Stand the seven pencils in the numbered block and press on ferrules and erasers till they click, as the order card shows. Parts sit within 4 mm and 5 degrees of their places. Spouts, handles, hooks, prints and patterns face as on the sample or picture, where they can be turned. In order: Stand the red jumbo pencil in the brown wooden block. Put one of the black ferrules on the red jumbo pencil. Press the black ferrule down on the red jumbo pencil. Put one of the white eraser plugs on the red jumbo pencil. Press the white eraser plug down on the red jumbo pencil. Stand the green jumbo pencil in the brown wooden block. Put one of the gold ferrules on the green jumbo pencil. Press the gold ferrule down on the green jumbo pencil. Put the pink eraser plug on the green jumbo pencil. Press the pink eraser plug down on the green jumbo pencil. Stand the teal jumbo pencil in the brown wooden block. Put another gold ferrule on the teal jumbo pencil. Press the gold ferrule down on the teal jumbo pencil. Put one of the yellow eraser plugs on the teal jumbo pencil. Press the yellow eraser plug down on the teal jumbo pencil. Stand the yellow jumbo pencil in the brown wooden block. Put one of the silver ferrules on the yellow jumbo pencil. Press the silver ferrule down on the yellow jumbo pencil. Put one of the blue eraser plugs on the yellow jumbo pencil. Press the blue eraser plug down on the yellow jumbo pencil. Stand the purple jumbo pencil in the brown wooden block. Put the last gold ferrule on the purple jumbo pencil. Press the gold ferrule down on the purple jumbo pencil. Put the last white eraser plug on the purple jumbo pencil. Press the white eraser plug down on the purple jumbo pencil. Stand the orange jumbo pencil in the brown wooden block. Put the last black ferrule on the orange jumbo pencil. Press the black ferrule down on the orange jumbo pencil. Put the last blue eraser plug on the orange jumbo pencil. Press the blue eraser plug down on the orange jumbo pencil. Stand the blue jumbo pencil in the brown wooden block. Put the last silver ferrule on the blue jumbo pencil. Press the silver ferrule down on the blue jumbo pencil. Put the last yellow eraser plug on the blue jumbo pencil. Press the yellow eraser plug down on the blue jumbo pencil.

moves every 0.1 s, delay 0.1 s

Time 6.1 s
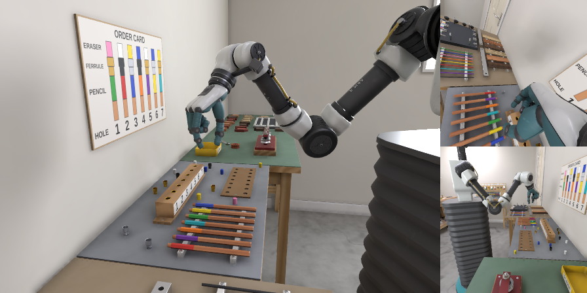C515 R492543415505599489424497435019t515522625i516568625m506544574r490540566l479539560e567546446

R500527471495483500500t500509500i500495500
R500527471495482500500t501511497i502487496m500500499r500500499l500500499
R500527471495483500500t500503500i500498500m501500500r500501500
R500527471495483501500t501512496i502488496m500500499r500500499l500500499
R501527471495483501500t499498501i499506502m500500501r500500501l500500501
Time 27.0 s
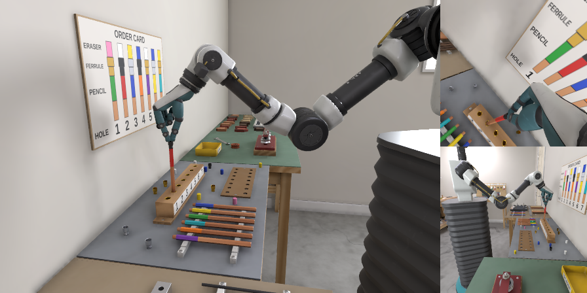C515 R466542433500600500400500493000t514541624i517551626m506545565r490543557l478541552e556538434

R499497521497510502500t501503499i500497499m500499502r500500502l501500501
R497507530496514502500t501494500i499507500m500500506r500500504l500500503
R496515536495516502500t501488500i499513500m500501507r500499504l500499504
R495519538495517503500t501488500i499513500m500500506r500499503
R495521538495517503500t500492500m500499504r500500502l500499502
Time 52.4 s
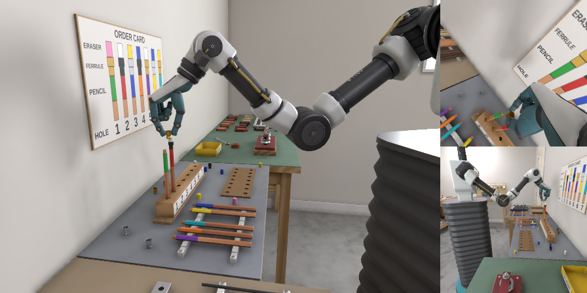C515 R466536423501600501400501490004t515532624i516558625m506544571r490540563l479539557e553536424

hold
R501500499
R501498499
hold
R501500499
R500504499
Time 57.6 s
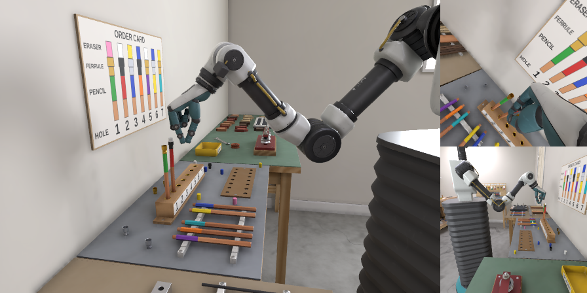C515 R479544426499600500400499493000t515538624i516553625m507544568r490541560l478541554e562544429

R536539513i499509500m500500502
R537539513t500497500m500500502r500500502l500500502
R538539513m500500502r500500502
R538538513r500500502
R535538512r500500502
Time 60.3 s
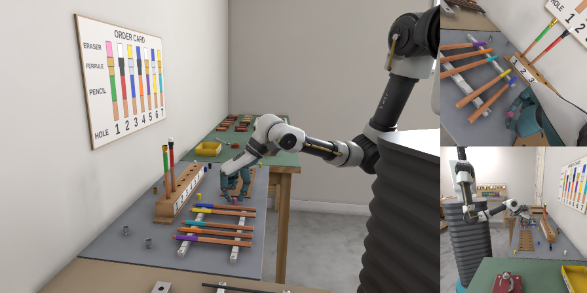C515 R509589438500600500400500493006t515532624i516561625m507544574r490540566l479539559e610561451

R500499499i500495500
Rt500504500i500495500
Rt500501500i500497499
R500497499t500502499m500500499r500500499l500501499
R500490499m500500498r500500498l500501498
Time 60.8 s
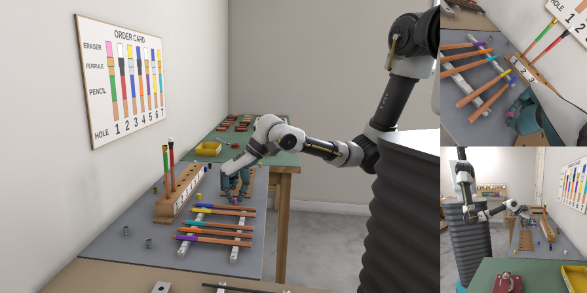C515 R509589438500600500400500492002t515534625i516557626m507544574r490540566l479539559e610561451

R499481499m500500497
R493473496501497501500r500500498
R486469493501493500500
R477464490501489500500
R470461488500485500500
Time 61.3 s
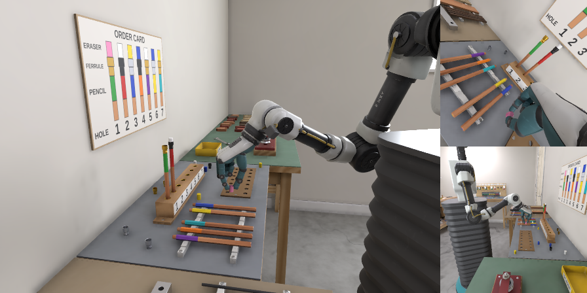C515 R505577436500600501401500486002t515534624i516558626m507544571r490540563l478540557e604560452

R467460486500484499500
R466460486500484500500
R467460487500483500500
R467460487500483500500
R467460487500483500500
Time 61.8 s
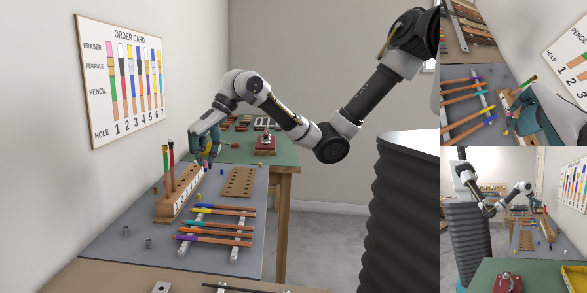C515 R487556430500600501410501456002t515534624i516558626m507544571r490540563l478540557e577552449

R467460487500483500500
R468461488500483501500
R469463488499483501500
R475471490499486500500
R481480492500489500500
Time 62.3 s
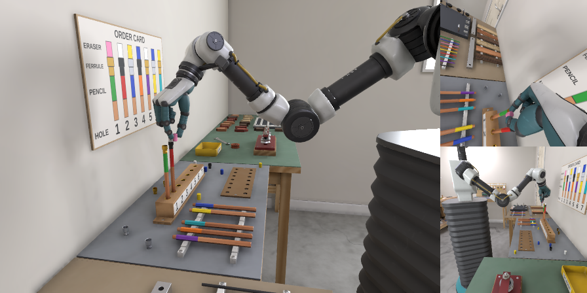C515 R469537424500600500428500430002t515534624i516558626m507544571r490540563l478540557e553533440

R488494495500493501500
R495503497
R499505499
R501501499500500500500
hold
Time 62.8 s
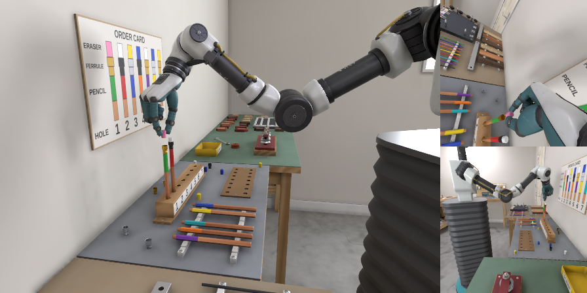C515 R464536422500600500434500424002t515534624i516558626m507544571r490540563l478540557e547526437

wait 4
R502498499
hold
R502498500
hold
R502498499
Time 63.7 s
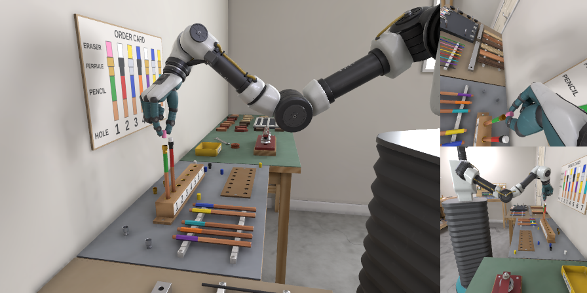C515 R464536422500600500435500424002t515534624i516558626m507544571r490540563l478540557e547526437

R502501499
R501507499
R501510500
R501509499
R501507499
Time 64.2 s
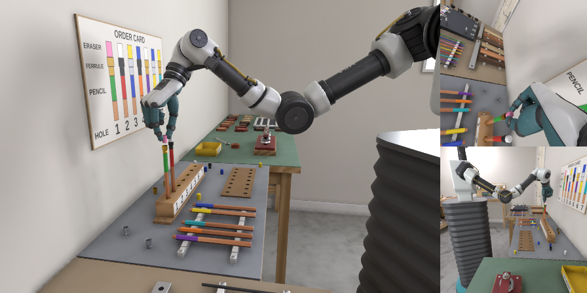C515 R464539422500600500435500424002t515534624i516558626m507544571r490540563l478540557e548527437

R502506499
R502503499
R501500499
hold
hold
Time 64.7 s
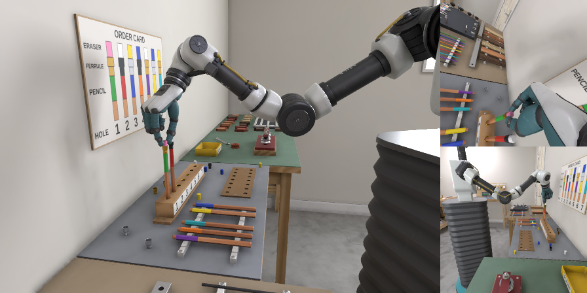C515 R464542422500600500435500424002t515534624i516558626m507544571r490540563l478540557e549529437

R502498499t500502500l500500499
R502499499t500501500i500499500l500500499
Rt500499500i500501500l500500501
R501498500t500497500i500503500l500500501
R502495500
R502492500
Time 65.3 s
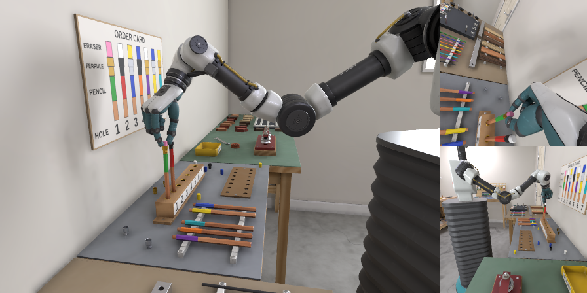C515 R464543422500600500435500424004t515532624i516559626m507544571r490540563l478539557e549529437

R502490499t500501500i499503500m500500502r500500502l501500501
R501490499t500501500
R500491498r500500502
R500494498t500505500i501495500m499499502r500500502l500500501
R501497498
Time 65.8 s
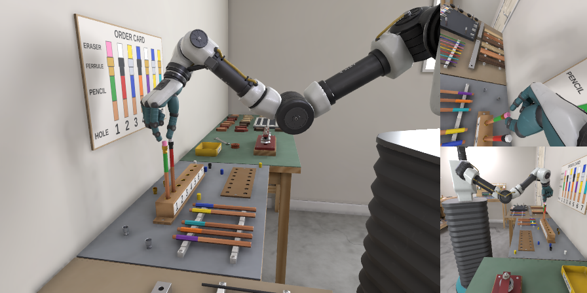C515 R464539422500600500435500424007t515532624i515562626m507544573r490540565l479539558e548527437

R501499499t500505500i501494500
Rt500505500i501494500
R502500499t500504500i500495500
R502500499t500504500i501495500
R501500499t500503500i500497500
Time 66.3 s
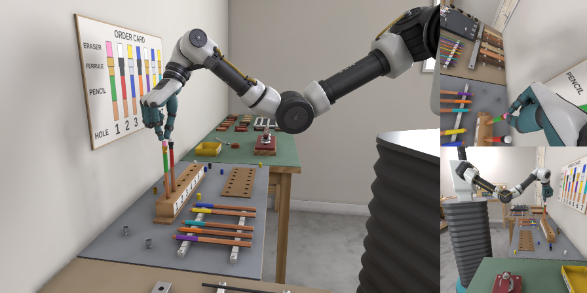C515 R464539422500600500435500424000t515539625i517554626m506543574r490540566l479539559e547527437

R501504499t500505498i501493498m500500499r500500499
R502510499t500508497i501490497m501500497r500500497l500500497
R502516499l501500497
R502522500t501508498m500500497r500500497
R502525500m500500497r500500497l501501498
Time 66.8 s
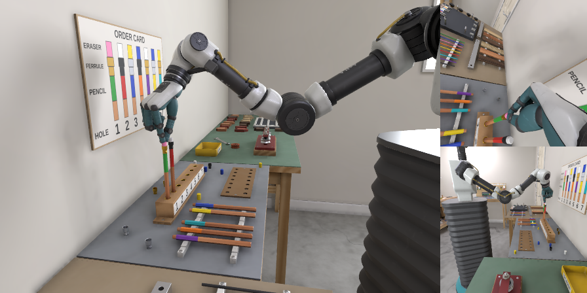C515 R464541422499600500434499425000t515540624i517551625m506543572r490540564l479539557e548528437

R502527500m500500497l500500498
R501520501m500500497r500500497l500500498
R500513501m500500497r500500497l500500498
R500512500
Rm500501498r499501498l500501499
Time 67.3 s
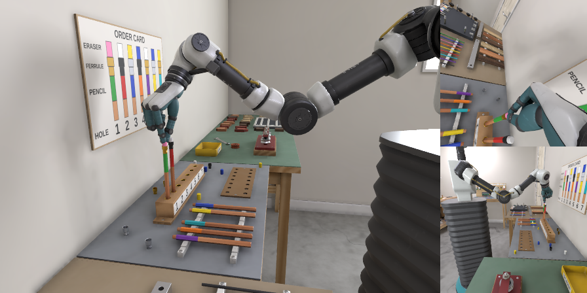C515 R464541422498600500434498425000t515541624i517551625m506543567r491540560l479540554e548528437

hold
hold
Rm500501499r500502499l500501499
R501510500
R501502500
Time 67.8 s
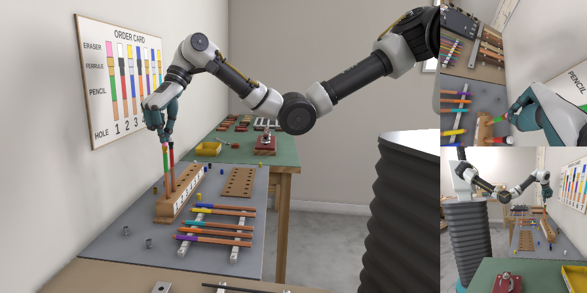C515 R464541422498600500434499425000t515541624i517551625m506544565r490541558l478541553e548528437

R502494499500499499500
R506491495498497500500
R512493490497494500500i501493497
R520504485494490499500t501503498i501498499m500499502r500499502l501499502
R526516481492487499500t500495499i499507500m500499505r500499504l501499503
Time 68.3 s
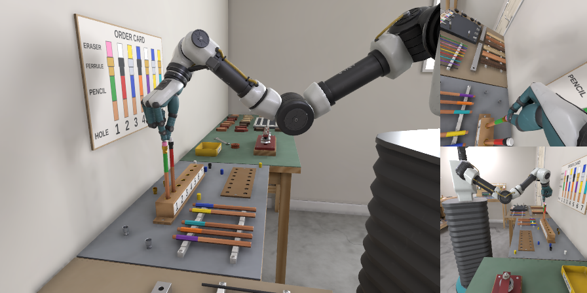C515 R466539420500600497438498422000t515540625i517551625m506545565r490543557l478542552e548529438

R530525479490485499500t500490500i498512500m500500506r500498507l500499505
R531529479489484499500t500490501i498511500m500500506l500499503
R530535484489484499500m500499505r500499505
R529539489488485499500t500497500m500499503r500500502l500500502
R528545493487486499500r500500502l500500502
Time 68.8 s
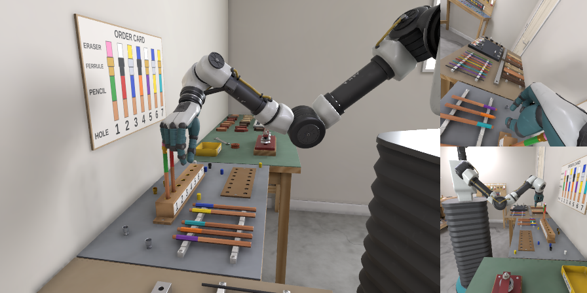C515 R481553410504598481461484409007t515531625i515563625m506544573r490540565l478540557e559539444

R526546497488488499500
R525546498489489498500
R521540497490491499500
R513530496494495500500l501499501
R507520495497498500500
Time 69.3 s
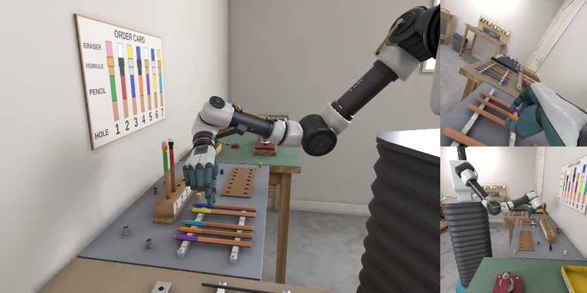C515 R494577407513592462481465408009t515530624i515563625m506544574r490540566l478540559e569546449

R503509496
hold
R501498499
hold
R501500498
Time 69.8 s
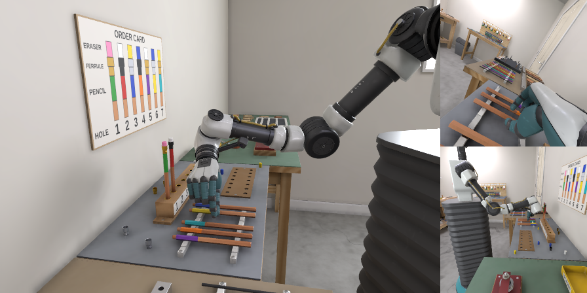C515 R496583406513591460483462409009t515530624i515563625m506544574r490540567l479539560e570547448

R502506495
R502511493
R501512493
R500510494t500505500i501495500
R500505496
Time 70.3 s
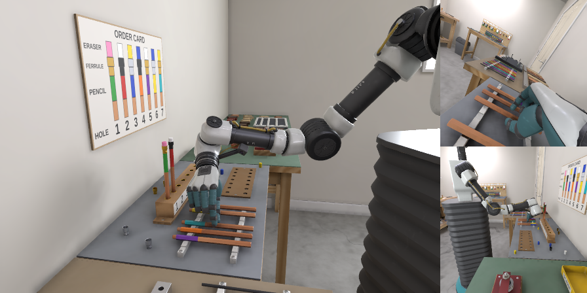C515 R496588403514590460483462409008t515530624i515563625m506544574r490540567l479539560e569548445

R501502498i501495500
Rt500504500i500495500
Rt500504500i500495500
Rt500501500i500498500
Rt500504499i501494498m500500499r500500498l500500499
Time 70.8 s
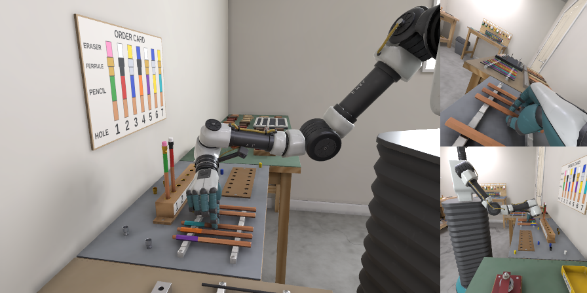C515 R496589403513591460483462409000t515535625i516558626m506543574r490540567l479539560e569548444

R501497501m500500497r500500497l500500498
R502490503t500506498i501492497l500500497
R502483507501500500500t501507498i501493498m500500497r500500497
R501479512503502502500m500500497r500500497l501501498
R499479516506504504500m500500497l500501498
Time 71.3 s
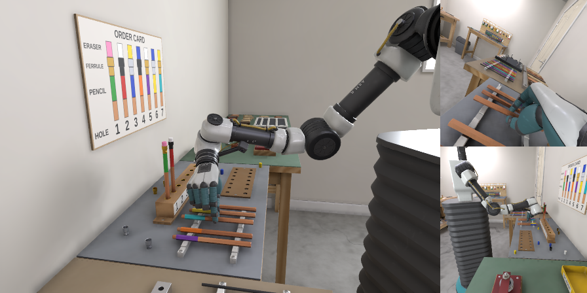C515 R496585405513591461482463409000t515535624i516556626m506544571r490540563l479539557e570548446

R498480520510507506500m500500497r500501498
R497483522512509508500
R498486523513509509500
R498488523513509509500
R497488522513510509500
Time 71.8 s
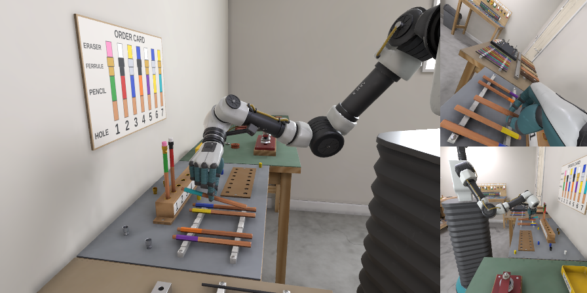C515 R494576418496598479473479406000t515535624i516556626m507544567r490541561l478540555e576549455

R496489522513510509500
R496489522512510509500
R495489522512510510500
R495489522513510510500
R494489522513510510500
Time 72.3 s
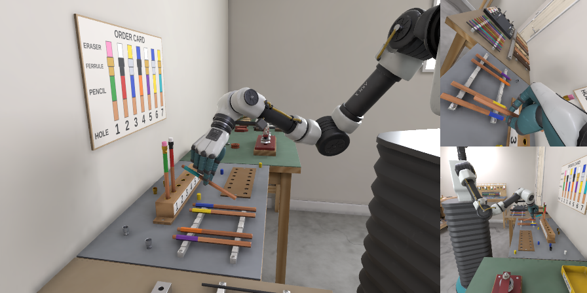C515 R490571431477597505457494410000t515535624i516556626m507544567r490541561l478540555e583549461

R494489522512510509500
R494489522512510510500
R494490523512510510500
R494490522512510510500
R494491523513511510500
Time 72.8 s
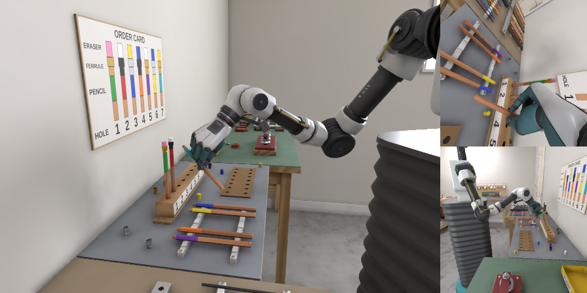C515 R486566445464588531441504419000t515535624i516556626m507544567r490541561l478540555e587551462

R494490522512511510500
R495490522512510511500
R495490523512510511500
R496491523512510510500
R495490523513510510500
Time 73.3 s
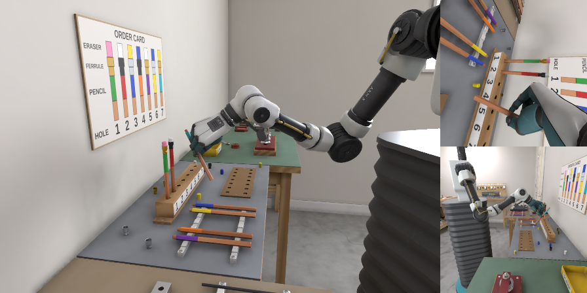C515 R482560459457571557425508434000t515535624i516556626m507544567r490541561l478540555e591554459

R495490522513510511500
R495491522512510511500
R496491522512510510500
R496492522513510510500
R495493523513510511500
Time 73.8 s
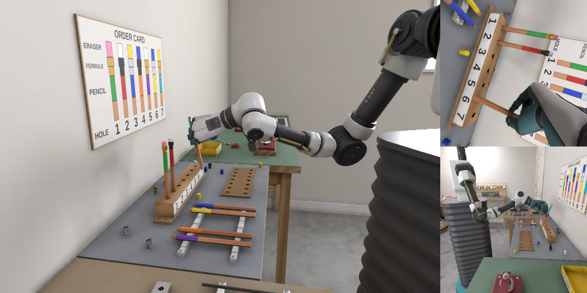C515 R480555473459547578413505451000t515535624i516556626m507544567r490541561l478540555e593556456

R495494522513510510500
R496496520512509509500
R497500517510507508500
R498506512507505506500
R499509506504503503500
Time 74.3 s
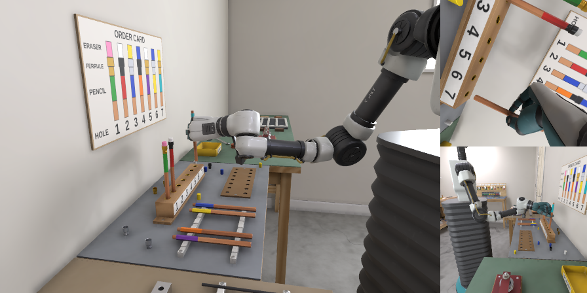C515 R478554485467524591406499466000t515535624i516556626m507544567r490541561l478540555e593556456

R500505501502501501500
hold
hold
R501501500499500501500
R501504500499500502500
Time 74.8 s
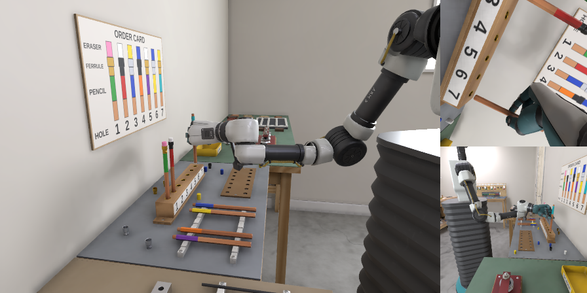C515 R477556486468521592405498467000t515535624i516556626m507544567r490541561l478540555e593556456

R501505500
R501504499500500501500
R501504499
R500504499
hold
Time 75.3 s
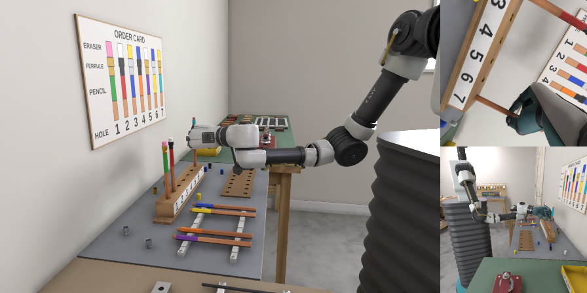C515 R477560486467521592406496468000t515535624i516556626m507544567r490541561l478540555e594556456

hold
R501499499
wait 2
R501504499
R501511499
R501514499
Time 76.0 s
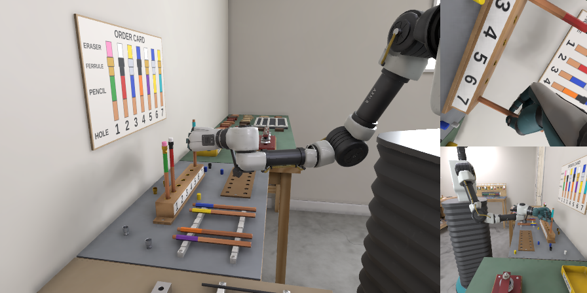C515 R477562486467521592406496467000t515535624i516556626m507544567r490541561l478540555e594556455

R500514499
R500512499
R501510499t501505499i501495499
R501506499t500502500i500498500
Rt500499500i500501500
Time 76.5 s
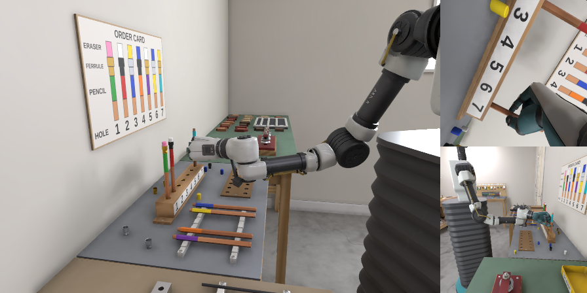C515 R477569486467521592405496468000t515535625i516557626m507544567r490541561l478540555e594557454

Rt500497500i499503500
Rt500495499i499505499
R500499500t500492500i499509499m500500502r500500502l500500502
Rt500495500i499507499
R501498498t501498500i500504500m500500502r500500503
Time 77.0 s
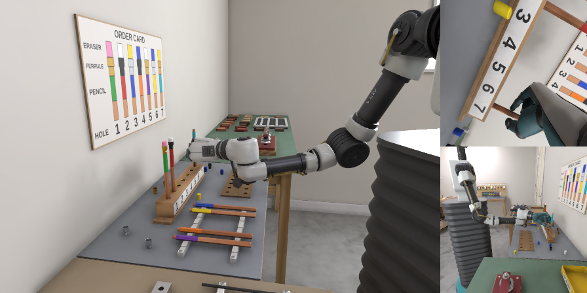C515 R477570486467521592406496467010t514529624i515564625m507544568r490541562l478540556e594557454

R504498490m500500502l500500502
R506498483499500500500m500500502r500500502
R504499480496500500500m500500502r500500502
R500500483493502499500m500500502l501500501
R493500487489503498500m500500502r500499501
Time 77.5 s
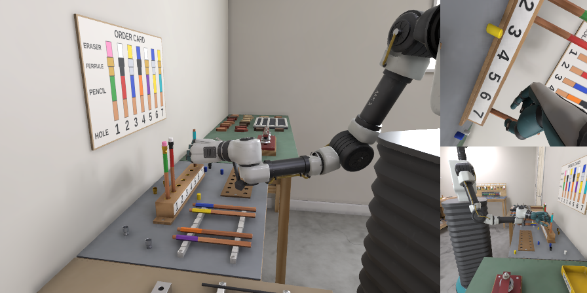C515 R479570479468525591405495468012t515528624i515566626m507544571r490541565l478540558e595558451

R487500490485504497500m500500502
R484501493483504496500m499500502l500499501
R483501496482504496500
R483500497482503496500
R483499497482503496500
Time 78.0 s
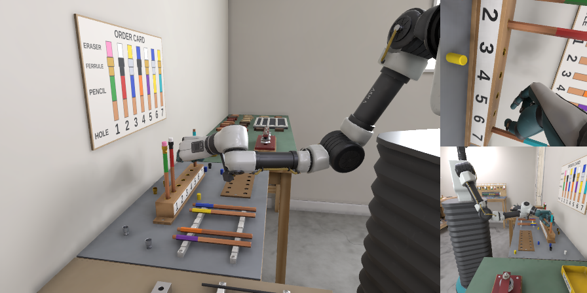C515 R471573476476552582403493477012t515528624i515566626m506543574r490540566l479539559e585557444

R484499497483503496500
R484499498483503496500
R485500498482503496500
R486500498482503496500
R487502498483503496500
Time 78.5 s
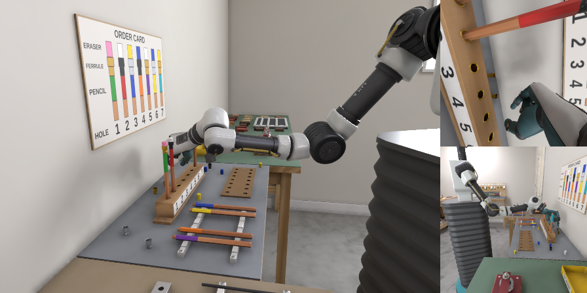C515 R462575474485578561401494484012t515528624i515566626m506543574r490540566l479539560e572550444

R488502498483503496500
R489503498483502496500
R489503498483502496500
R490503498483502496500
R492503498485502496500
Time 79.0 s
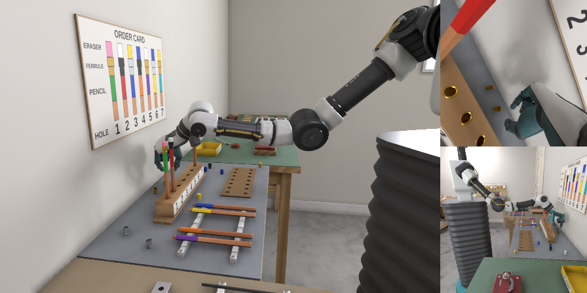C515 R456578472495594534400498490012t515528624i515566626m506543574r490540566l479539560e561541446

R495506498489502498500
R498507499494501499500
R501504499
hold
hold
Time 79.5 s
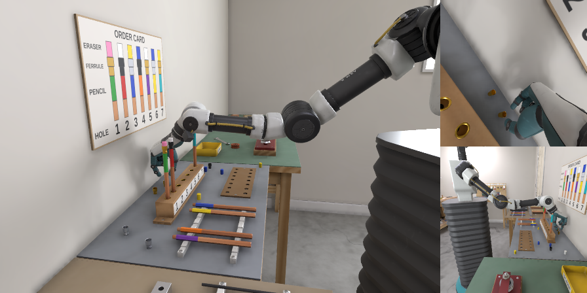C515 R453582471499598521400500493012t515528624i515566626m506543574r490540566l479539560e556535447

hold
R500506499
R500513499
R501515499
R501512499t500505500i500495500
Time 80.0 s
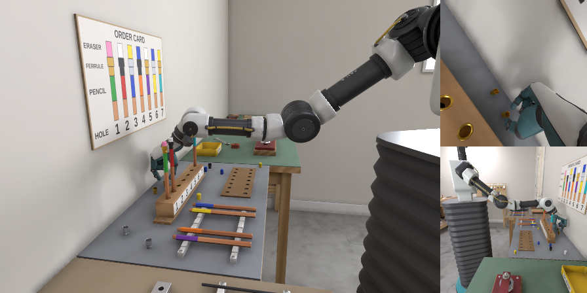C515 R453586471499598521400500493012t515528624i515566626m506543574r490540566l479539560e555535446

R501506499
Ri500494500
R502498499t500504500i501494500
Rt500504500i501494500
Rt500501500i500498499
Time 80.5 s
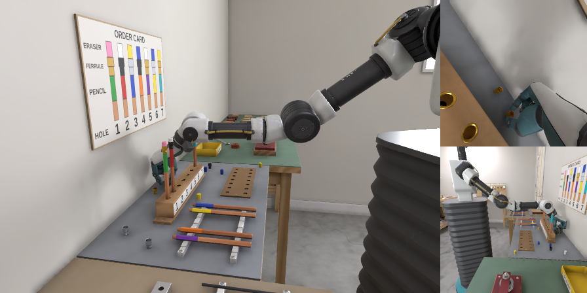C515 R453589471498598521400500492004t515533625i516560626m506543574r490540566l479539560e555535445

Rt500502499i500497498m500500499r500500499l500500499
R501497500m501500498r500501498l500501498
R501488499m501500497
R503477500i500498500r500501498l501500498
R511467502
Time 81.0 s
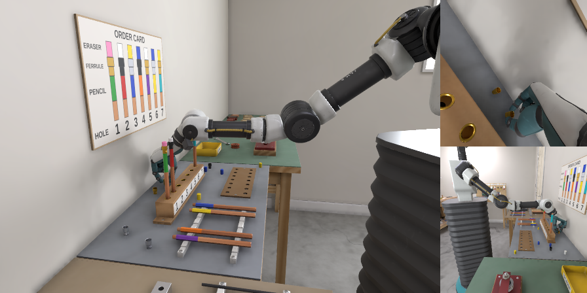C515 R453586471498598521400500492004t515533624i516559625m507544572r490541564l478540558e555535445

R520460506500501501500
R523454509
R522448511499500500500
R520446512
R519445512
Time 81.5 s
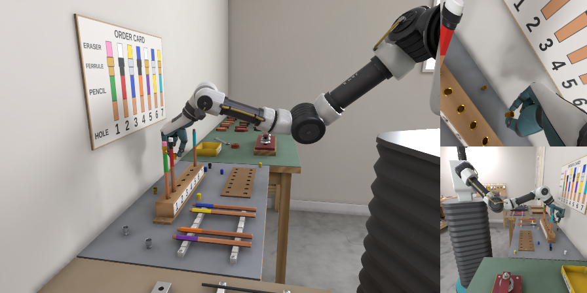C515 R463563476497598520400499493004t515533624i516559626m507544571r490541563l479539557e563538456

R520448513
R522450515
R524457517
R522468517
R516485513500500499500
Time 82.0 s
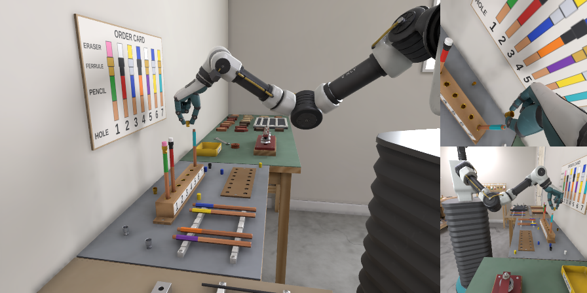C515 R473539484497598520400499493004t515533624i516559626m507544571r490541563l479539557e568531473

R509499507
R504504501
hold
hold
hold
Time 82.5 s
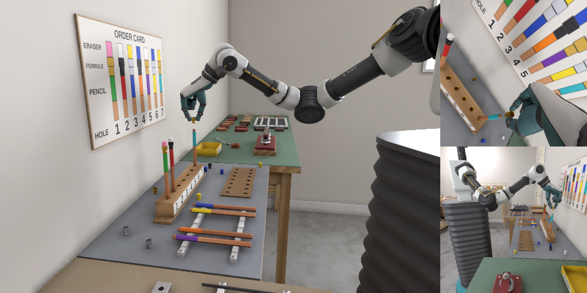C515 R477538487498598520400500493004t515533624i516559626m507544571r490541563l479539557e572528480

R501504500
R501510500
R500511500
R500508499
R501507499
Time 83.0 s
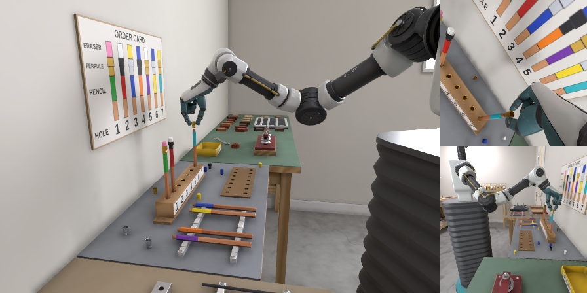C515 R477543487498598520400500493004t515533624i516559626m507544571r490541563l479539557e573529480

R501506499
hold
hold
hold
R501499499t500501500i500499500
Rt499500500i500499500
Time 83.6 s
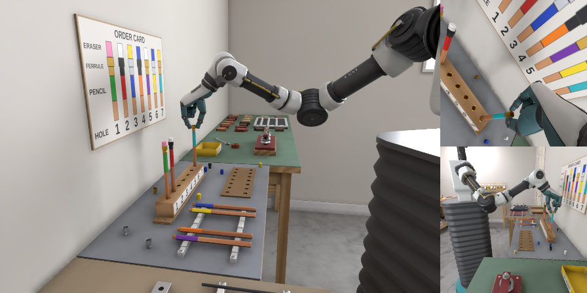C515 R477545487498598520400500493004t515533624i516559626m507544571r490541563l479539557e574530480

Rt500498500i500502500
R502497499t500497500i499503500
R502495499i500503500
R502493499t500499500i499503500m500500501r500500501l500500501
R501490499498500500500t500501500i500502500m500500502r500500502l500500502
